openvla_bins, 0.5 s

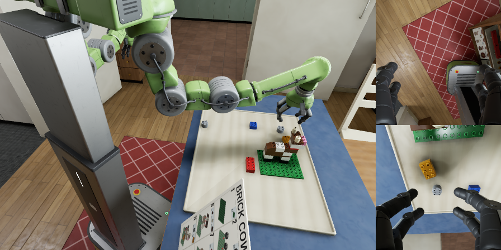R 417 -34 940, 3 58 82, -98 -13 12, 58, tips 18 -41 147, 18 33 147, -18 33 147, -18 -33 147. L -316 -388 1350, -1 76 65, 81 38 -44, 126, tips 18 74 147, 18 -74 147, -18 -74 147, -18 74 147. Base. Camera 1580, 1 -76 -65

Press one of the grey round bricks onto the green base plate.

135 129 172 133 133 132 68 128 139 126 128 116 125 128 116 125 128 140 125 128 128 128 128 128 128 255 128 128 128 128 128 128 128 128 128 128 128 128 128 128 128
